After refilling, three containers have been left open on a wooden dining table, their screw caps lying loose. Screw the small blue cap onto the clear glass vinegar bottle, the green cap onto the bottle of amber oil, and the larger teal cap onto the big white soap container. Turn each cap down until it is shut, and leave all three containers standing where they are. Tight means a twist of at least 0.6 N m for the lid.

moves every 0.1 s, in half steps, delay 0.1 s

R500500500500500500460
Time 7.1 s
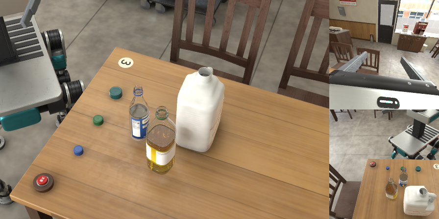C549 R398675470482526405402507521128e355595566

R503494492504498500460
R506482480510494499460
R515478455518488498460
R525482428528480497500
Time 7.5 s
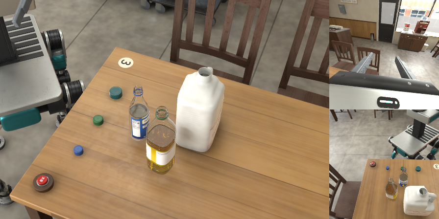C549 R399673467484531406402506518064e352594568

R535500409535476497500
R541520400537472498500
R544544407536472499500
R545566415536470499500
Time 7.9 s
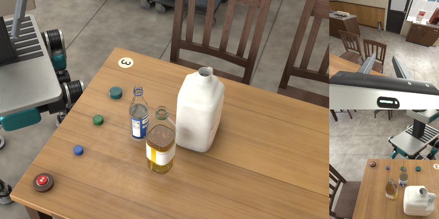C549 R404674453496548412400505507063e350594566

R546588429537470502500
R545604446536470504500
R544618462534470506500
R541626477534470506500
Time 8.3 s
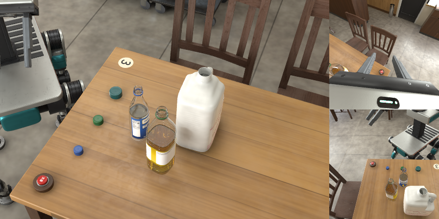C549 R412690441509566425400503491063e359597556

R536632488528468504500
R533634497521468504500
R532634506512468503500
R532634513505468503500
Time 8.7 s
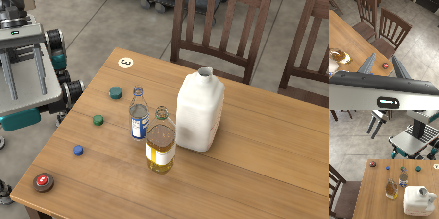C549 R418712439519577439404502473063e365603542

R529636521502468501500e621556490
R528632527498468499500e647572509
R524626530494468498500e649586513
R524620530491468496500e635598504
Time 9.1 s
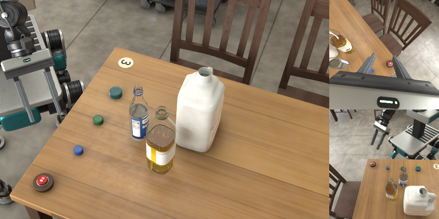C549 R423736443530578445411502455063e383612537

R523620531489468495500
R522622536487468494500
R520622539488470492500
R521622542487470491500
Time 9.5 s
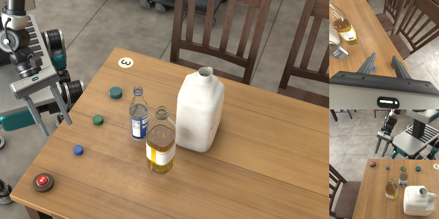C549 R428760449544573447422501437063e408635535

R518622545488470490500
R519622548487468487500
R515610543489470488500
R511590535490476489500
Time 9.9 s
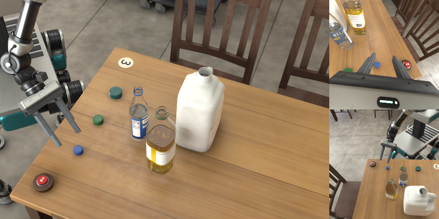C549 R431778456556567451434500425063e416653532

R508564524493484493500
R504542517496490495500
R503524509
hold
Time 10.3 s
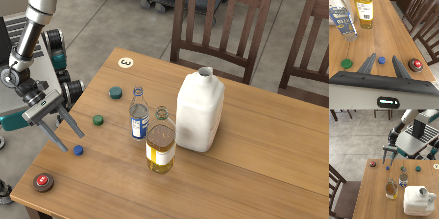C549 R432789460563563454441500419063e419670528

hold
hold
hold
R507508497
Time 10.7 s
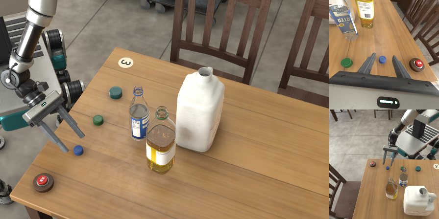C549 R432790460564562454442500419063e419671527

R512518496
R516530494
R515536495498500499500
R512534496
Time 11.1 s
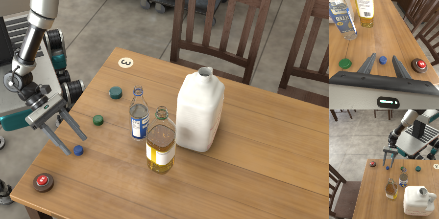C549 R434793460564562454442500419063e419674527

R508526498
hold
R500506500
hold
